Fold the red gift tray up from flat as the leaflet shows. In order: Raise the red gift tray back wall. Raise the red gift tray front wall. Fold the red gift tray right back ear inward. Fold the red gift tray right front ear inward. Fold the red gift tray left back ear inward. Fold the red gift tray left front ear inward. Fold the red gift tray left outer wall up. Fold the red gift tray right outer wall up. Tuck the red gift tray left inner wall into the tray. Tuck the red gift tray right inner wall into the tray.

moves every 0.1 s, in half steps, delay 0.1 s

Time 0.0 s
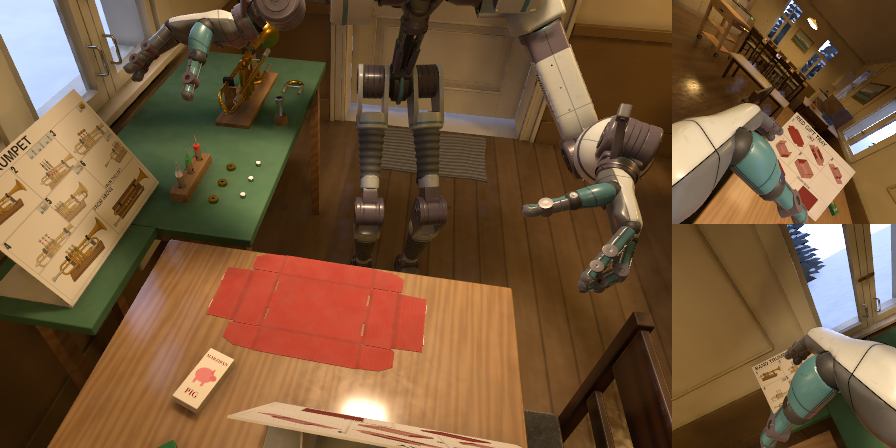C544 R427608453450554432420500560119t521486652i530630654m506630655e426509538 L592638384410530468463488592119t521513652i530370654m506370654e669687513

hold
R500494500e508488499 L500494500
R500482500e523464500 L500480500e488490498
R502464501e534440499 L500460500e480476499
R503450503498500499500e536428503 L502448501497500500500e477464500
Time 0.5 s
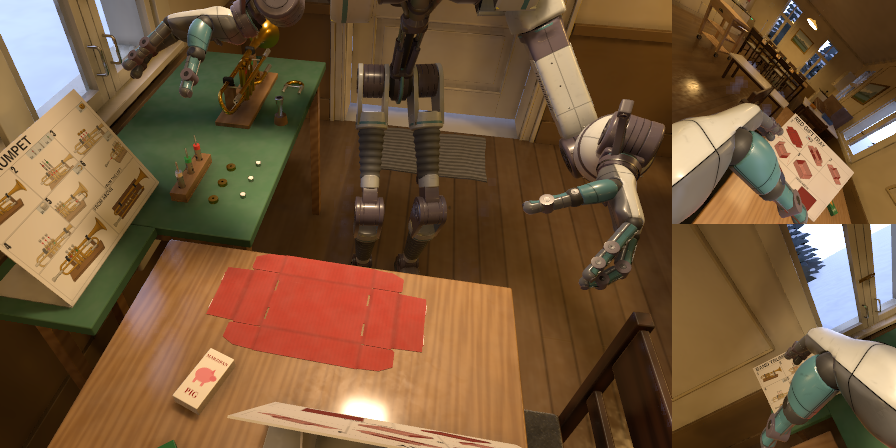C544 R427604453450554432420500560119t521486652i530630654m506630655e430503539 L592634384410529468463488592119t521513652i530370654m506370654e666685512

R500438503e535422510 L500434500e480454497
R499442502500500500500e529430508 L500440500e484452497
R499448502e520438503 L500446500e487452500
R500454500500500500500e518442499 L500454500e489454504
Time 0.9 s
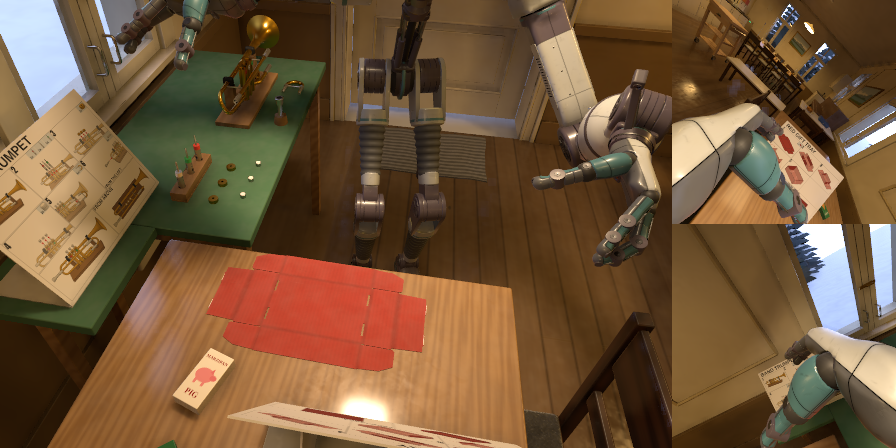C544 R427592453450553432420501560119t521486652i530630654m506630655e436488540 L592621384410529467463489592119t521513652i530370654m506370654e663675512

R500454500e516444500 L498452499e488452506
R502454501e517444498 L500454500e489450507
R500458503e515446497 L499458502e488452511
R500460500e515448494 L500460503e487452513
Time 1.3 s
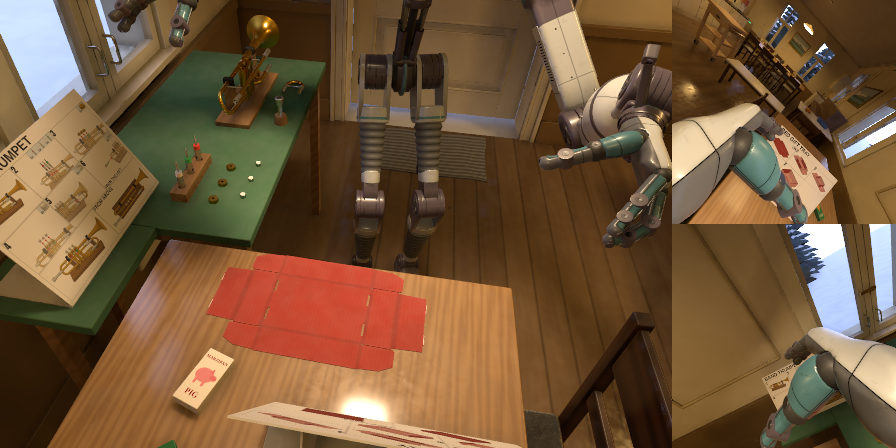C544 R427583453450553431420501560119t521486652i530630654m506630655e440476540 L592611384410529467463489592119t521513652i530370654m506370654e661665513

R498466499e516450490 L500468500e485454516
R500476497e512458482 Le485456522
R501494496503500500500e503476477 L498504499503500500500e484470523
R501506496 L500516500e489490514
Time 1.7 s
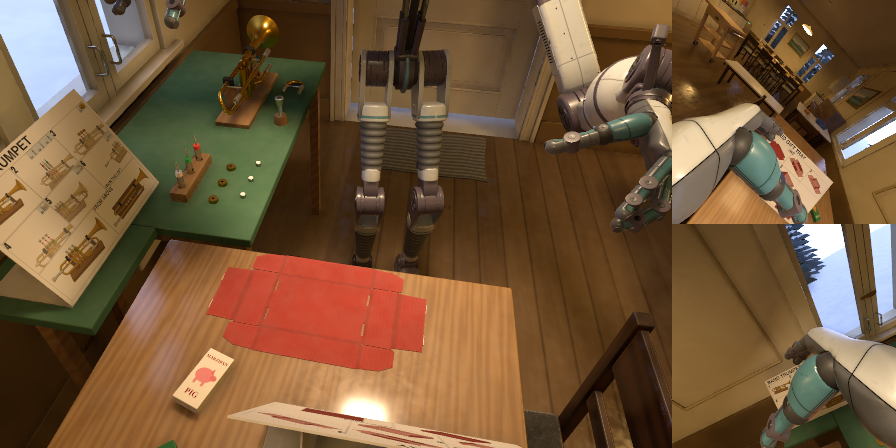C544 R427577453450553432420501560119t521486652i530630654m506630655e442468537 L592607384410529467463489592119t521513652i530370654m506370654e658656517

R500510497503500500500 L500514500503500500500e495504503
hold
L500486500
hold
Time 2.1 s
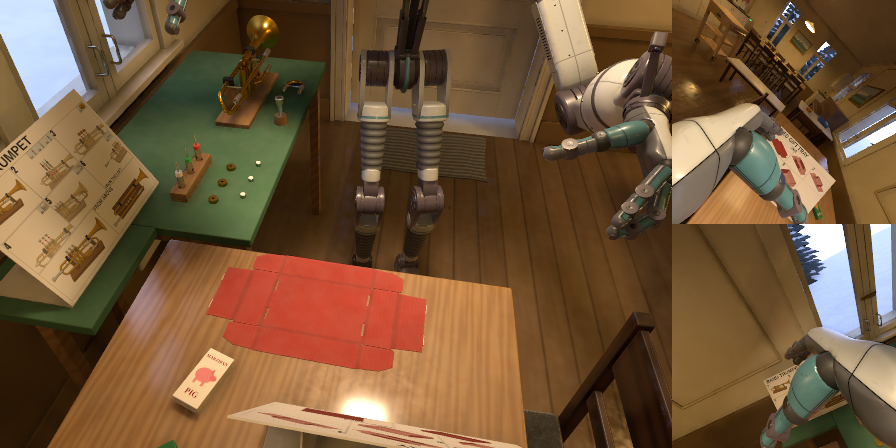C544 R427579452450554432420500560119t521486652i530630654m506630655e442468535 L592609384410529468463488592119t521513652i530370654m506370654e657657518

hold
R497498500498500499500
R493498499497502497500
R489500501494504495500
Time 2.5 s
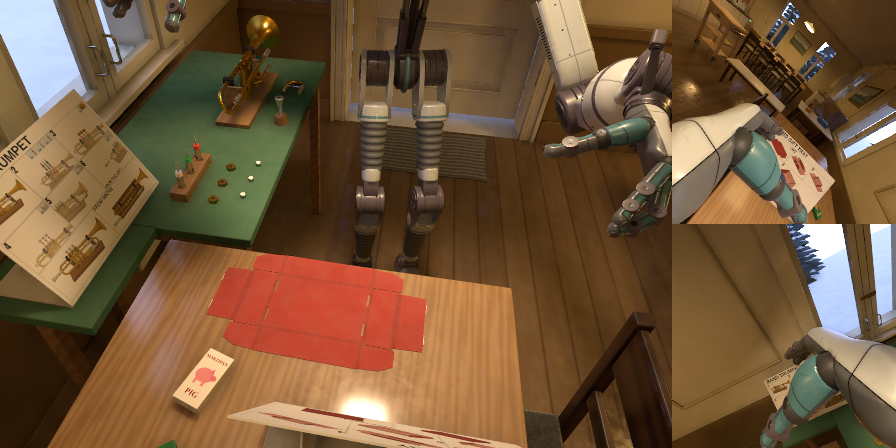C544 R426579453450554432420501560119t521486652i530630654m506630655e441469536 L592609384410529468463488592119t521513652i530370654m506370654e657657518

R486500502491506492500
R480500502488508490500
R475502503486510489500
R472504503483512486500
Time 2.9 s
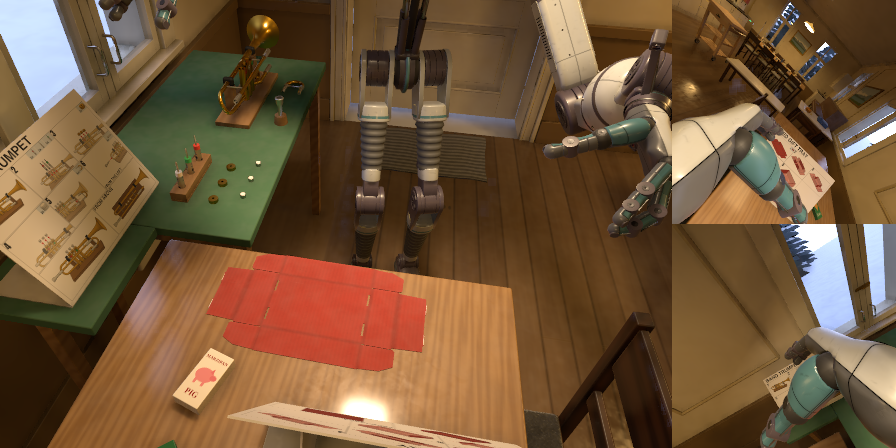C544 R423579453449551431424511564119t521486652i530630654m506630655e436471540 L592609384410529468463488592119t521513652i530370654m506370654e657657517

R469506503481514485500e469516526
R465508505478516482500e466518529
R462512506477518481500
R459514506475518480500
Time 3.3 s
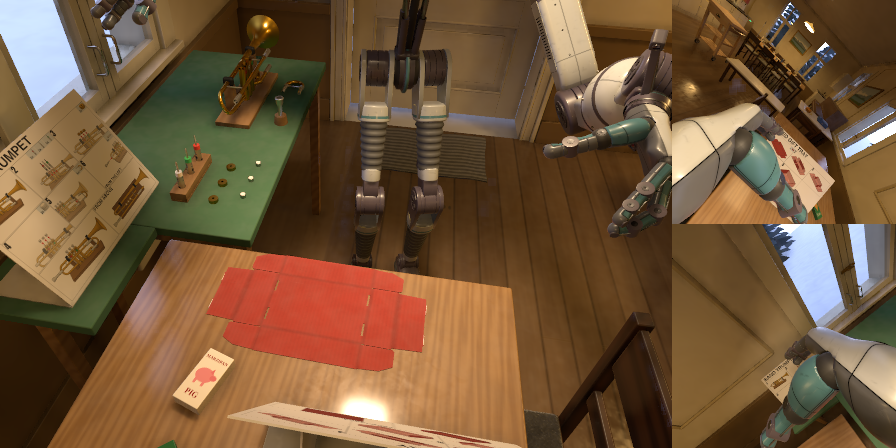C544 R416580454447547429434530569119t521486652i530630654m506630655e429475546 L592608384410529468463488592119t521513652i530370654m506370654e657657518

R458520505473520479500
R455522505470522476500
R455526505470524473500
R458532505468526472500
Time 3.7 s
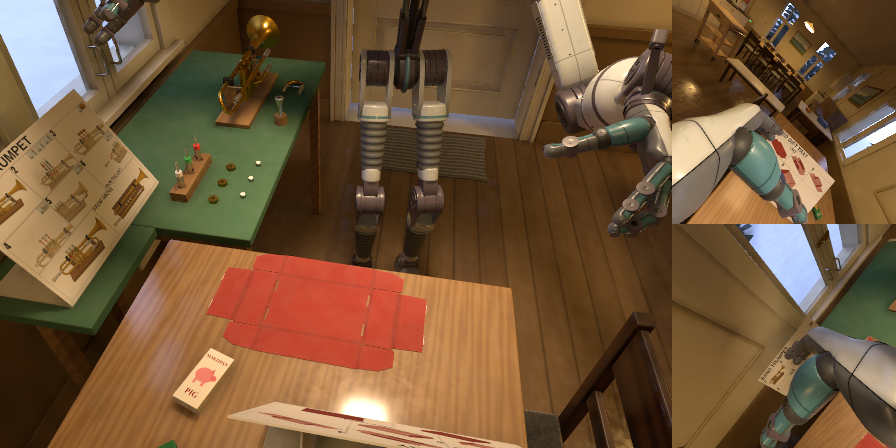C544 R407585455444542429452554569119t521486652i530630654m506630655e418484554 L592609384410529468463488592119t521513652i530370654m506370654e657657518

R461538504467528471500
R462544503468528469500
R463548501468530467500
R467554499468532467500
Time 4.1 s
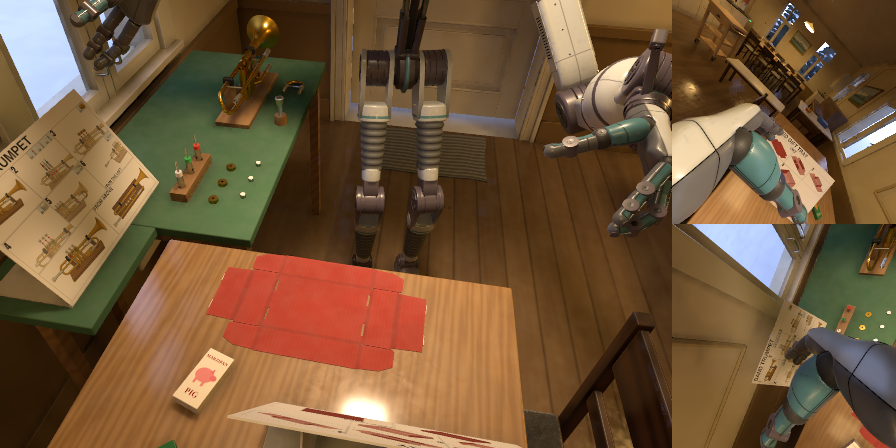C544 R399594455438538432481577561119t521486652i530630654m506630655e406497562 L592609384410529468463488592119t521513652i530370654m506370654e657657518

R474560497468532467500
R481566492468532464500e453584526
R487570487469532462500e454596522
R495576483469532462500e458598517
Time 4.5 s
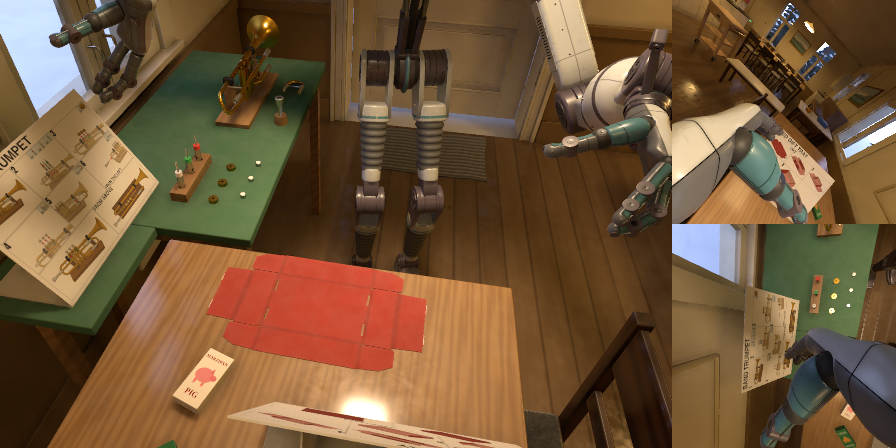C544 R394607454432540439515590542119t521486652i530630654m506630655e397515567 L592608384410529468463488592119t521513652i530370654m506370654e657657518

R505580478472534462500e464598507
R513578472473534460500e468598505
R523580468474532459500e474598497
R533580462474532459500e479600491
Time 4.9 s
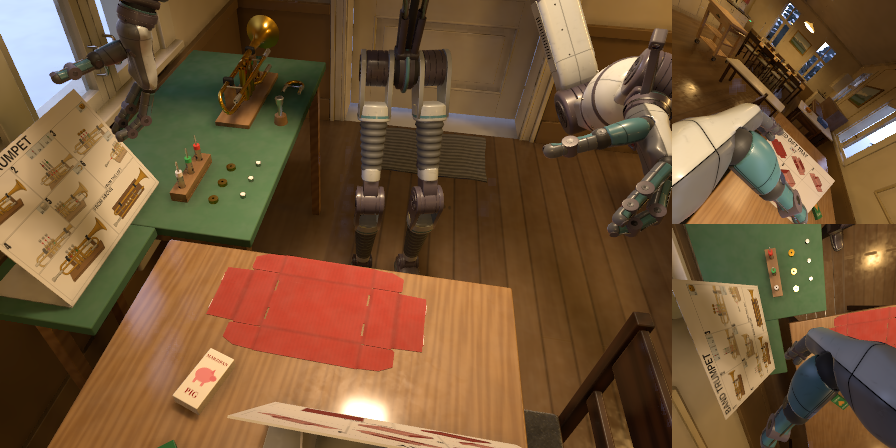C544 R396622449430547447544588520119t521486652i530630654m506630655e391530567 L592609384410530468463488592119t521513652i530370654m506370654e657657518

R541580459477532458500e483600486
R545578459481536459500e488600480
R543570465486544463500e494592472
R544566471488550467500e499586466
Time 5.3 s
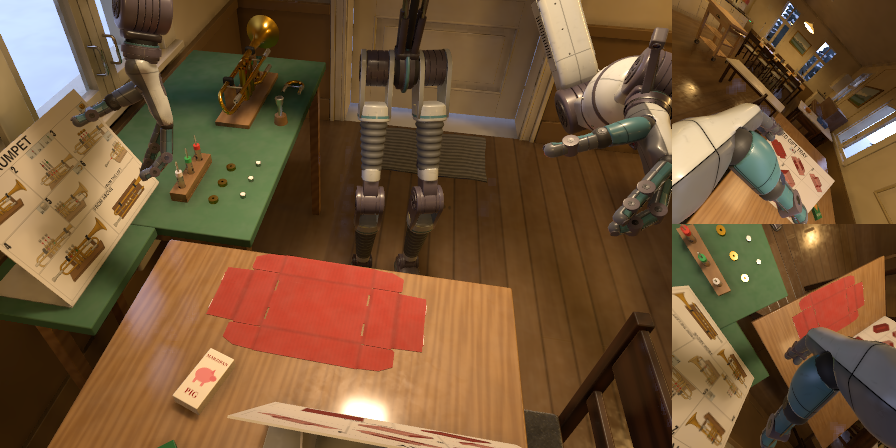C544 R406640441433562460571570488119t521486652i530630654m506630655e387557563 L592608384410530468463488592119t521513652i530370654m506370654e657657518

R547558471491552470500e504582463
R552550467493550471500e508580458
R559546465493548474500e512574453
R563546463494546475500e514568450
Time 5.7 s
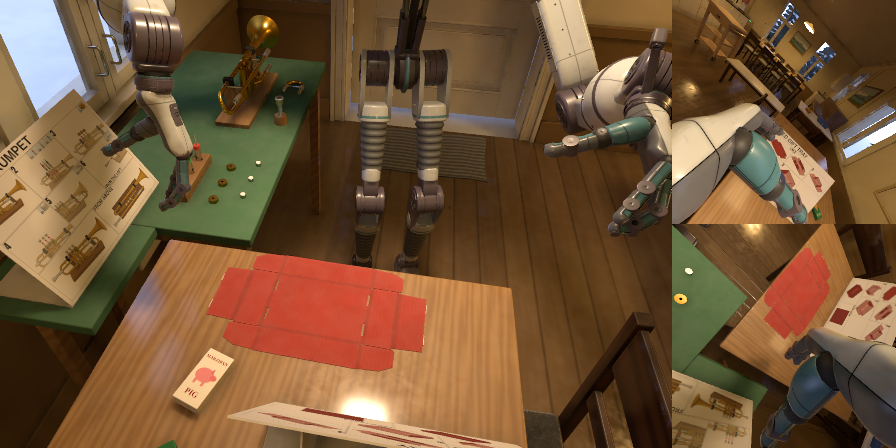C544 R416652435436574481574553458119t521486652i530630654m506630655e388574554 L592608384410530468463488592119t521513652i530370654m506370654e657657518

R568538460494544475500e518560445
R572536458496542476500e521558445
R575526455495540478500e524552445
R575524455496538479500e525546443
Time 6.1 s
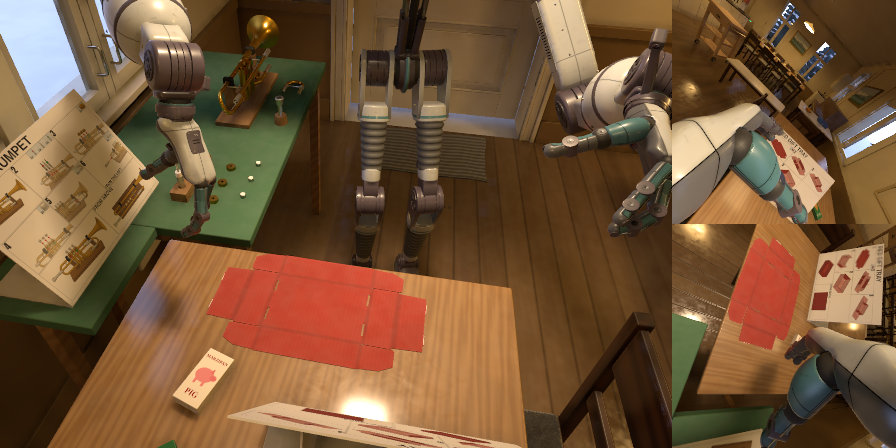C544 R431659427446584498564540435119t521486652i530630654m506630655e393586543 L592608384410529468463488592119t521513652i530370654m506370654e657657517

R575520455495536481500e525542446
R573514456494534482500e527538447
R572510458495532483500e526530449
R569506458497528485500e526524449
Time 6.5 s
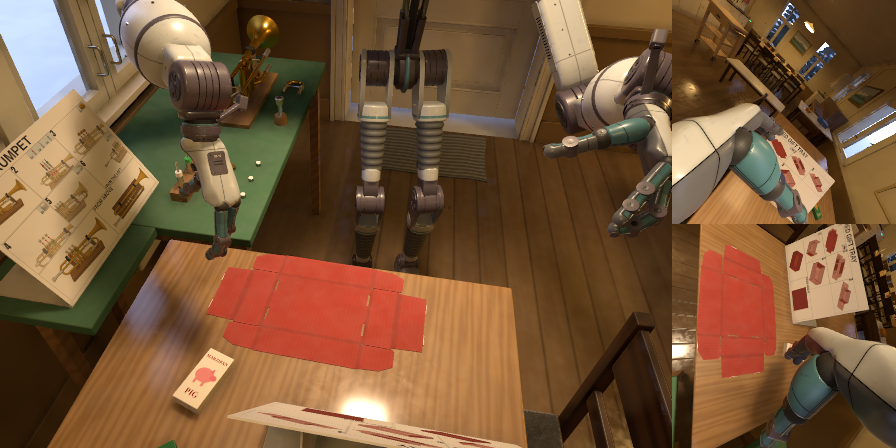C544 R447663418458590508550531419119t521486652i530630654m506630655e398594531 L592608384410529468463488592119t521513652i530370654m506370654e657657517

R567504461496526486500e527520450
R563500463496524486500e527518457
R558498467496522489500e525514459
R554500471498520490500e523512462
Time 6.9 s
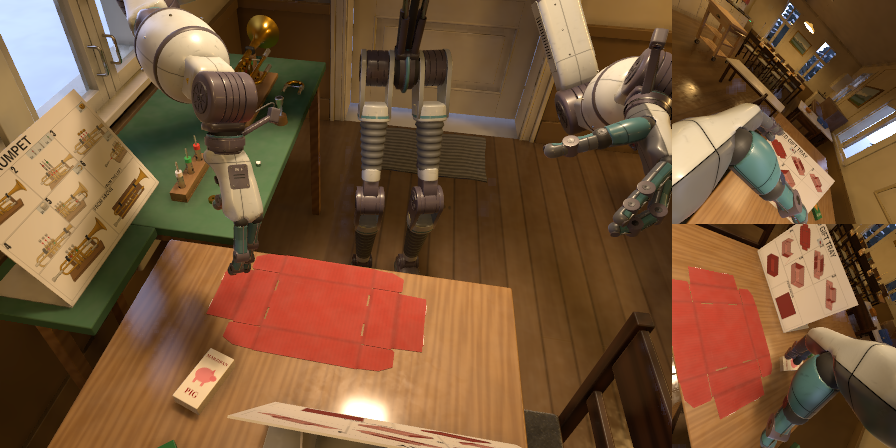C544 R461663411468594513537525411119t521486652i530630654m506630655e404598521 L592608384410529468463488592119t521513652i530370654m506370654e657657517

R550498473496518492500e520510465
R542496477496514492500e518508471
R535496479498512493500e516506477
R528496484497510495500e513504480
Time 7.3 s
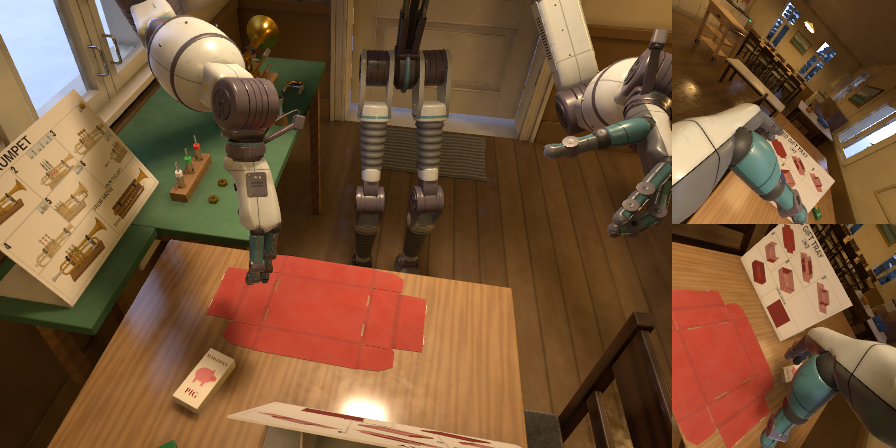C544 R470663406475596515528522407119t521486652i530630654m506630655e408600515 L592609384410529468463488592119t521513652i530370654m506370654e657657517

R523496488498508496500e511502483
R515498491500506497500e509502489
R511498493e505500494
hold
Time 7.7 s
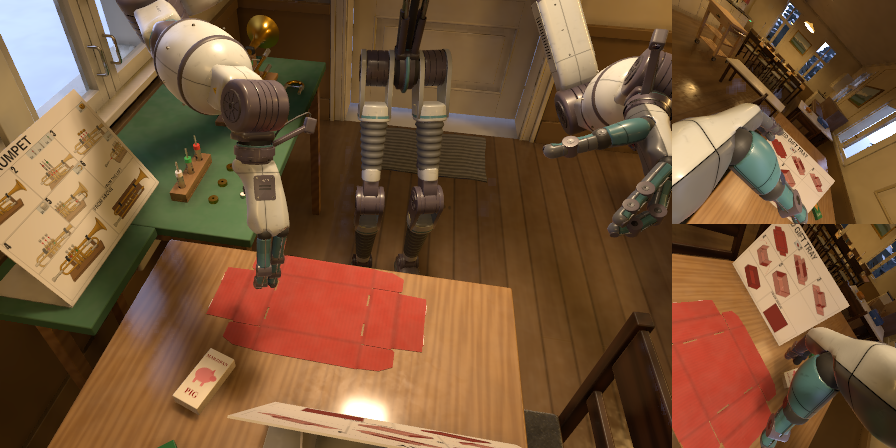C544 R474662404478596515524521405119t521486652i530630654m506630655e410600512 L592608384410529468463488592119t521513652i530370654m506370654e657657517

hold
hold
hold
R503516490t500501500i500499500m500499500 L479502504493512492500t500499500i500501500m500501500
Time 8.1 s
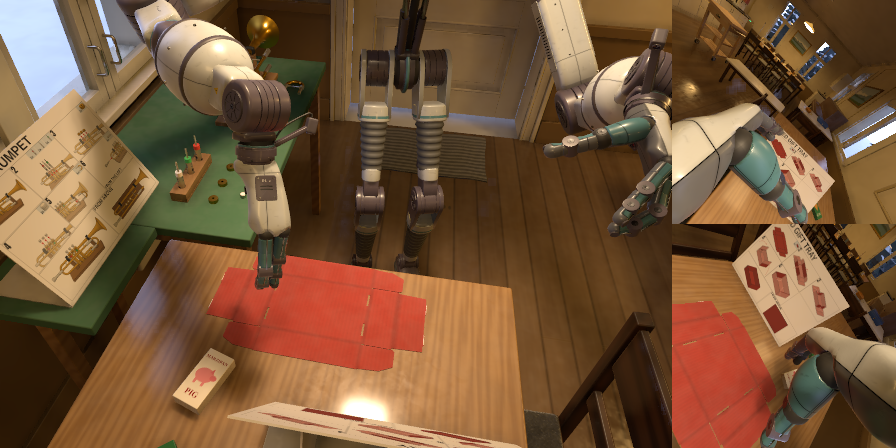C544 R474662404478596515524521405119t521486652i530630654m506630655e410600512 L592608384410529468463488592119t521513652i530370654m506370654e657657518

R506532479t500504501i500496501m500495500 L458504510487524484500t500496501i500504501m500505500
R511542473t500508501i500492501m500492500 L448506510484530482500t500492501i500508501m500508500
R510540472t500510501i500490501m500490500 L450508511484530482500t500490501i500510501m500510500
R508538473t500511500i500490500m500489500 L449512513484532482500t500489500i500510500m500511500
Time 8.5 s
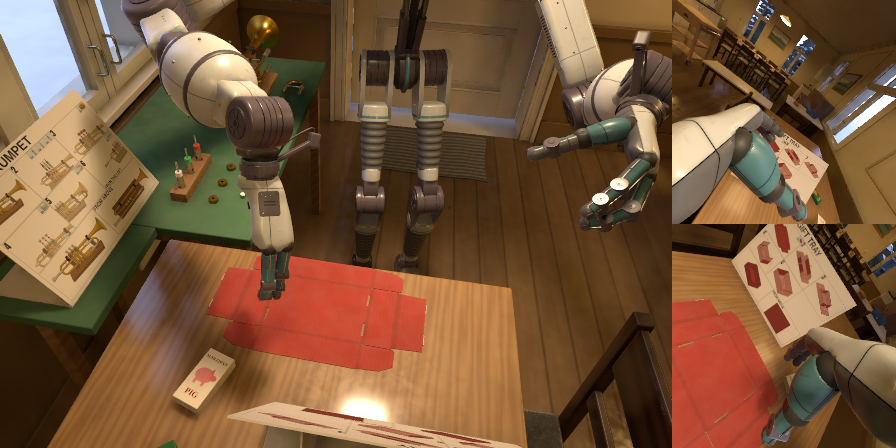C544 R476669399478596516525521405107t522494653i530621655m506623654e414604508 L582610387409537481480501598107t522506653i530379655m506378654e660653515

R508538473497500500500t500511500i500490500m500489500 L449514513481532482500t500489500i500510500m500511500
R510538475t500511500i500490500m500489500 L449518513481532482500t500489500i500510500m500511500
R510540475t500511500i500489500m500489500 L450524511484530482500t500489500i500511500m500511500
R510540475t500511500i500489500m500489500 L448526510484530482500t500489500i500511500m500511500
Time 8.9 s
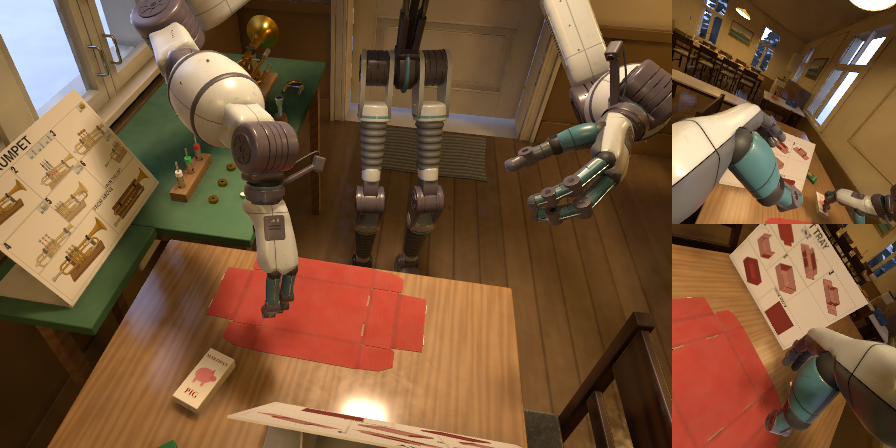C544 R477676394478596515524521405084t522506653i530610655m506610654e417607506 L573613390412546494500514599084t522494653i530390655m506390654e662650512

R511540473t500511500i500490500m500489500 L448530510484532482500t500489500i500510500m500511500
R510540475t500510500i500490500m500489500 L450532511484532482500t500490500i500510500m500511500
R508538473t500502500i500498500m500499500 L450534511484530482500t500498500i500502500m500501500
R508538473t501514499i500490499m500496499 L450536511484530482500t501486499i500510499m500504499
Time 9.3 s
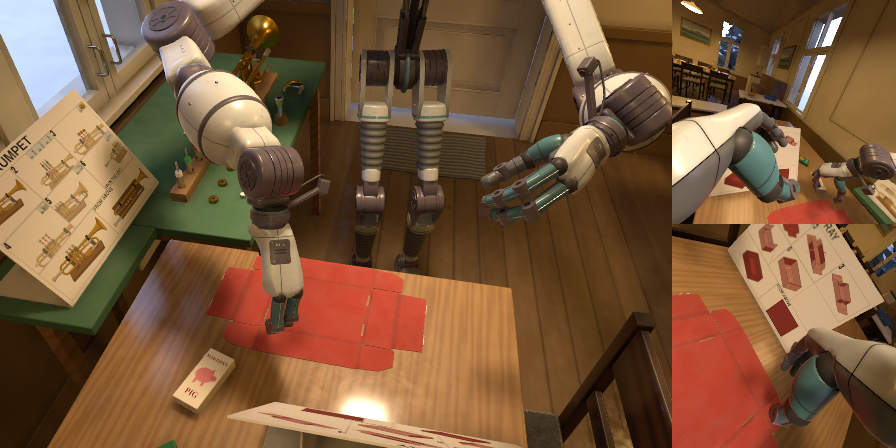C544 R479685389478596515524521405058t522519653i530597655m506597655e423611502 L563620393418558506524524594058t522481653i530403655m506403655e660647506

R508538473t500499500i500497500m500498500e526512480 L448538510484530482500t500501500i500503500m500502500
R510540475t500502500i500497500m500495500e526512480 L448540510484532482500t499498500i500503500m500505500
R510536475t500505500i500496500m500498500 L448544510482532481500t500495499i500504499m500502500
R507524485t501519497i500488498m500495499 L451546510484530482500t501481497i500512498m500505499
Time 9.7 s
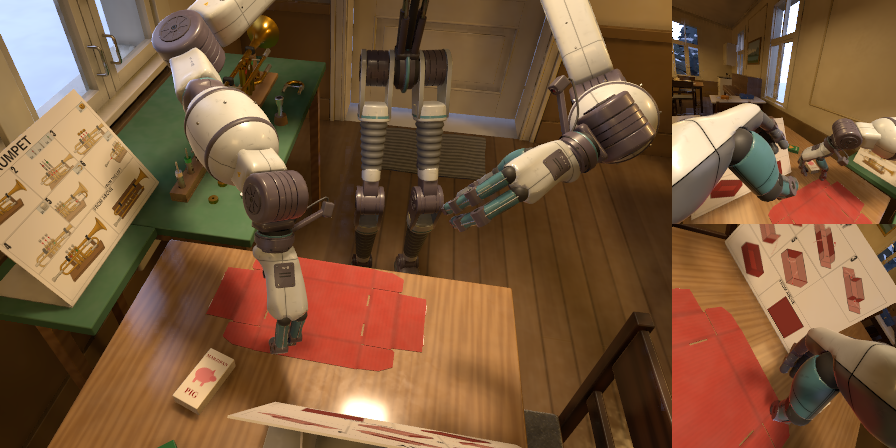C544 R482694383478596515524521405050t522523653i530592655m506594654e430615497 L551630396431570516550530581050t521477653i530408655m506406654e654643499

R502506494t499500500i500501500m500499500 L451546510484530482500t500499500i500501500m500501500
L450548511484530482500t499506501i500495501
L450550511482530481500m500498501
L450552511482530481500
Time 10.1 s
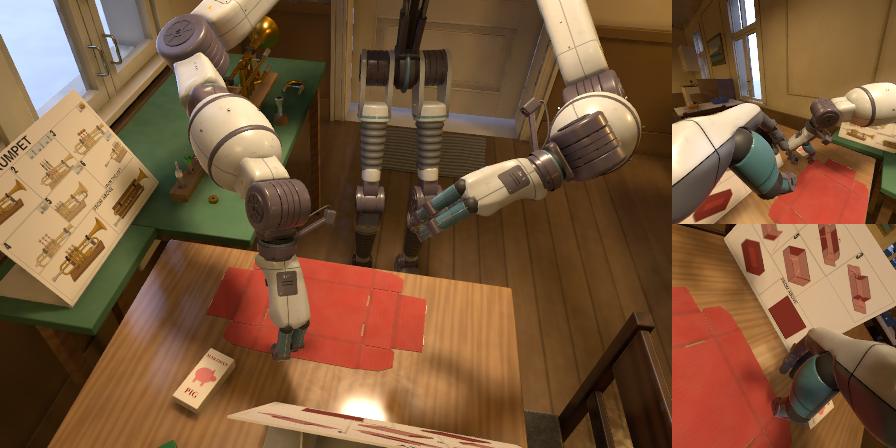C544 R482694382478596515524520405047t521525653i530592655m506592654e431616497 L542639398443579520567532567045t521474653i530409655m506408654e649642494

L450550508484530482500
L451554510484530482500
L451554510484530482500
L453556511482530481500
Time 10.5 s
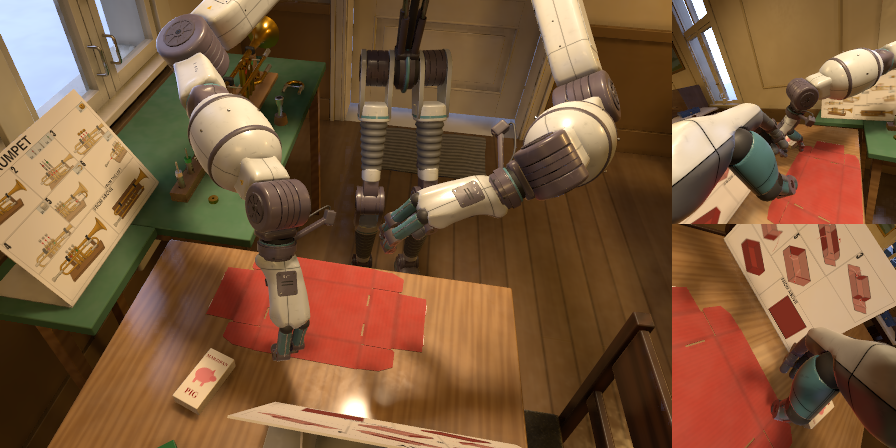C544 R482695382478596515524520405050t521523653i530593655m506593654e431616497 L532652400460589520585528544049t521477653i530407655m506407655e639638487

L450556511482530481500
L451558510482530481500
L451560510484530482500
L454568509484530482500
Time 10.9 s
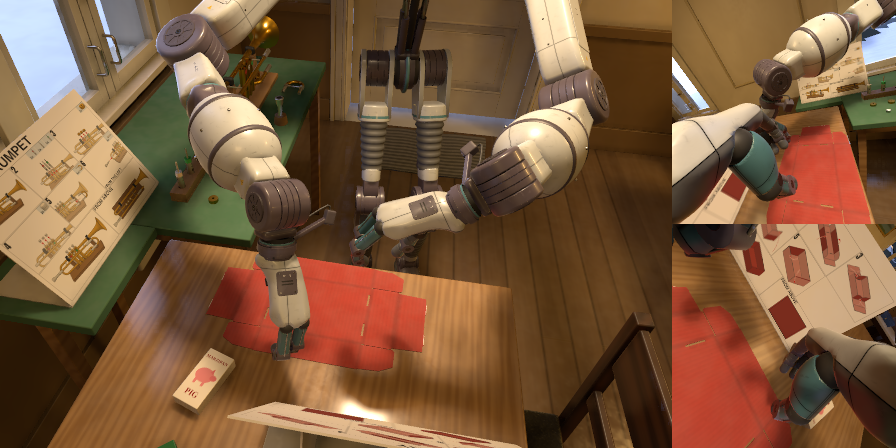C544 R482695382478596515524520405050t521523653i530593655m506593654e431616497 L522665402476596516596520521049t521477653i530407655m506407655e628635483

L454578509482530481500
L454588509482530481500
L454592509482530481500
L457598509482530481500
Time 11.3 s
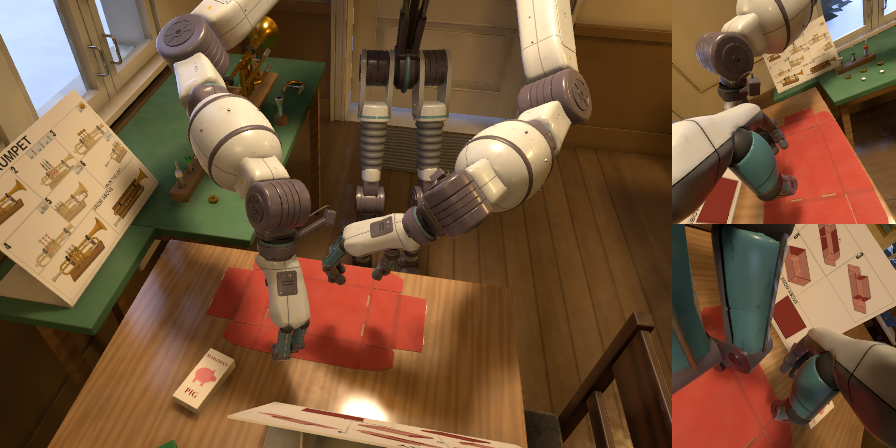C544 R482695382478596515524520405050t521523653i530593655m506593654e431616497 L513683403492599507600509497049t521477653i530407655m506407655e616634480

L460594509484528482500
L475560506489518488500
L490522502
hold
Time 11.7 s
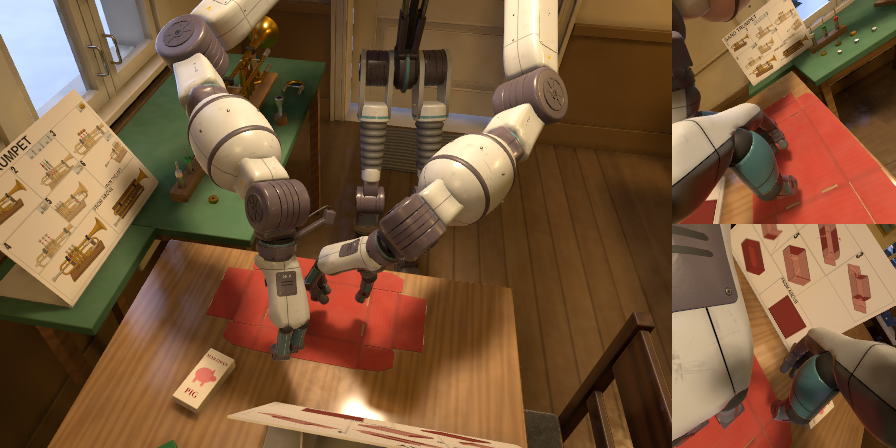C544 R482695382478596515524520405050t521523653i530593655m506593654e431616497 L508696404501600500599499484049t521477653i530407655m506407655e606633480

hold
L500500500
hold
R498502499 L496500499
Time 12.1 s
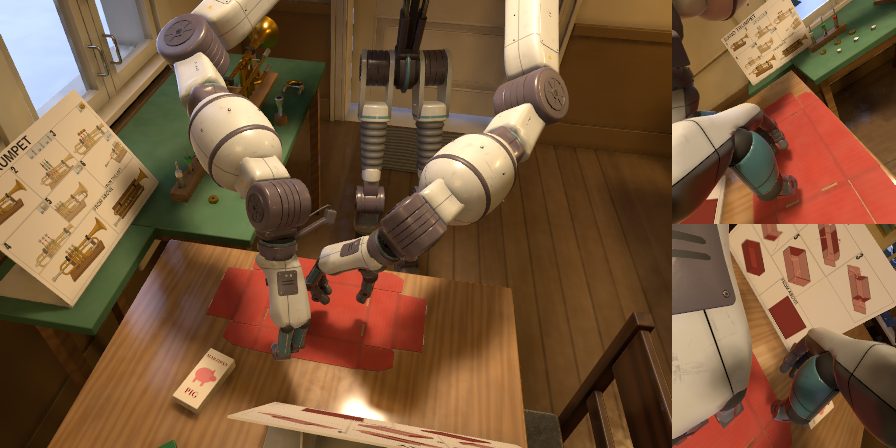C544 R482695382478596515524520405050t521523653i530593655m506593654e431616497 L508696404500600500599499484049t521477653i530407655m506407655e606633480

hold
R500500500
hold
hold
hold
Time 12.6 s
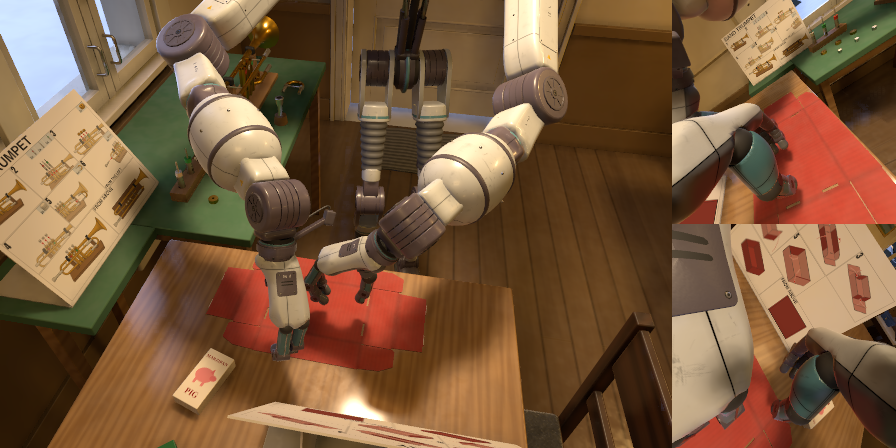C544 R482695382478596515524520405050t521523653i530593655m506593654e431616497 L508696404500600500599500484049t521477653i530407655m506407655e606633480

R500522500 L498518499
R500544500 L497534500e495494496
R500558500 L497544500e498490490
R500552497 L498536496e499486489
